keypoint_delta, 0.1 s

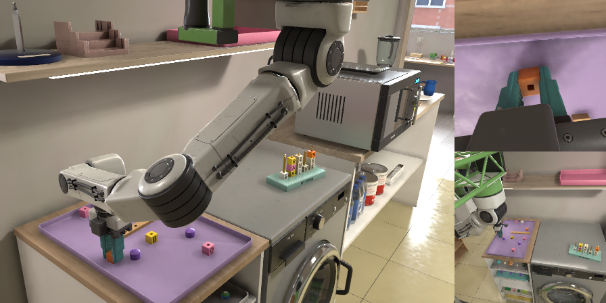R -266 602 846, 0 100 0, -86 0 52, 23. Base. Camera 624, 1 35 94, 100 -3 0

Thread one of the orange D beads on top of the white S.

R500491500492501505507501495 B500500500
